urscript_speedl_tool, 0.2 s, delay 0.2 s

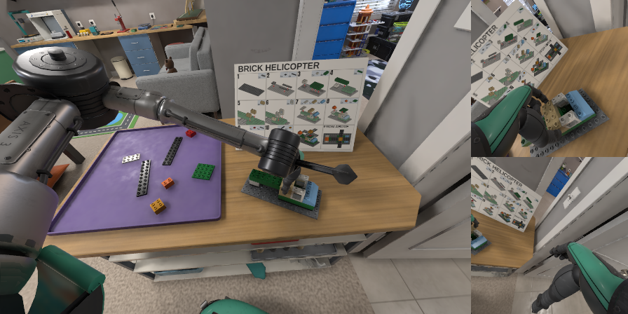R 388 103 77, 0 100 0, 37 0 93, 96, tips 15 -12 123, 21 106 124, 4 106 125, -13 107 122, -28 104 102. L 116 392 285, 0 100 1, -45 1 -89, 37, tips 15 -12 124, 14 -83 125, 7 -45 63, -11 -43 56, -22 -42 51. Base. Camera 461, -6 71 70, 100 8 0

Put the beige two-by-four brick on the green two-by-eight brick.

speedl(in_tool([0.000, 0.000, 0.000, 0.00, 0.00, 0.00]), a=5) # right
rq_move(0) # right
set_thumb([0.000, 0.000, 0.000]) # right
set_index([0.000, 0.000, 0.000]) # right
set_middle([0.000, 0.000, 0.000]) # right
set_ring([0.000, 0.000, 0.000]) # right
set_little([0.000, 0.000, 0.000]) # right
speedl(in_tool([0.001, 0.000, -0.005, 0.00, 0.00, 0.00]), a=5) # left
rq_move(195) # left
set_thumb([-0.002, 0.046, 0.020]) # left
set_index([-0.009, -0.048, 0.019]) # left
set_middle([0.000, 0.000, 0.000]) # left
set_ring([0.000, 0.000, 0.000]) # left
set_little([0.000, 0.000, 0.000]) # left
set_base([0.000, 0.000, 0.00])
